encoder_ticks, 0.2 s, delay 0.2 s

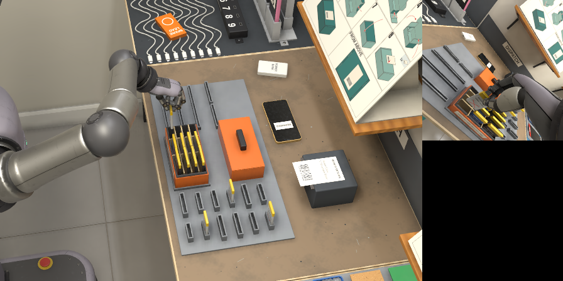R joints 122 11 70 104 76 72 -83, 481 101 160, 6 0 -100, 100 -1 6, 2, tips 12 33 104, 20 48 105, 5 47 105, -9 35 47. Torso joints 698. Base. Camera 309 -1100 1433, 15 64 -76, 98 -20 3
3434,2173,2844,3231,2916,2865,1105,2,12,33,104,20,48,105,5,47,105,-9,35,47,698,0,0,2048

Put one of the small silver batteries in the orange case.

3410,2164,2817,3243,2876,2847,1143,0,13,42,102,19,44,104,5,43,103,-9,35,47,698,0,0,2048
